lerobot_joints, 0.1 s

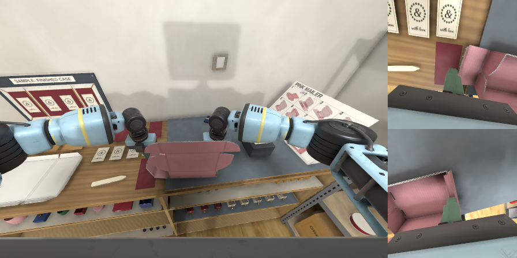R joints 91 23 -95 86 83 -81 -118, 487 -95 91, 1 1 -100, 2 -100 -1, 0. L joints 95 40 -100 95 86 -78 -122, 477 216 95, 1 1 -100, 4 -100 -1, 0. Torso joints 511. Base. Head 0 41. Camera 104 0 584, 75 0 -66, 0 -100 0
{"right_j1.pos": 91.2, "right_j2.pos": 23.1, "right_j3.pos": -94.7, "right_j4.pos": 85.8, "right_j5.pos": 83.3, "right_j6.pos": -81.1, "right_j7.pos": -117.7, "right_grip.pos": 0, "left_j1.pos": 95.4, "left_j2.pos": 40.3, "left_j3.pos": -100.2, "left_j4.pos": 95.1, "left_j5.pos": 85.5, "left_j6.pos": -77.7, "left_j7.pos": -122.1, "left_grip.pos": 0, "t1.pos": 510.8, "forward.pos": 0.0, "left.pos": 0.0, "turn_left.pos": 0.0, "pan.pos": -0.1, "tilt.pos": 41.3}

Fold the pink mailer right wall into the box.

{"right_j1.pos": 90.7, "right_j2.pos": 23.1, "right_j3.pos": -95.0, "right_j4.pos": 85.4, "right_j5.pos": 82.9, "right_j6.pos": -80.5, "right_j7.pos": -118.1, "right_grip.pos": 0, "left_j1.pos": 94.2, "left_j2.pos": 38.1, "left_j3.pos": -100.3, "left_j4.pos": 93.6, "left_j5.pos": 84.6, "left_j6.pos": -76.8, "left_j7.pos": -120.9, "left_grip.pos": 0, "t1.pos": 510.0, "forward.pos": 0.1, "left.pos": 0.0, "turn_left.pos": 0.0, "pan.pos": -0.1, "tilt.pos": 41.2}
